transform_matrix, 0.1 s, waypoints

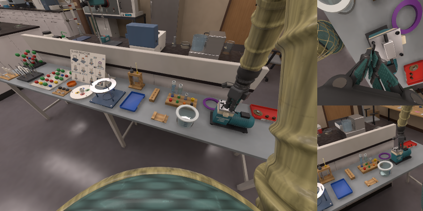R 590 -418 205, -2 -7 -100, 53 -85 5, 4. Base. Head 0 46. Camera 131 -1 692, 70 0 -72, 0 -100 0
matrix: 0.848 0.530 -0.020 0.590 0.527 -0.846 -0.075 -0.418 -0.056 0.053 -0.997 0.205; gripper: 0.004
base: 0.000 0.000 0.000
head: 0.001 0.801

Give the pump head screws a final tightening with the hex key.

matrix: 0.812 0.583 -0.018 0.592 0.580 -0.811 -0.071 -0.420 -0.056 0.047 -0.997 0.206; gripper: 0.000
head: 0.010 0.796
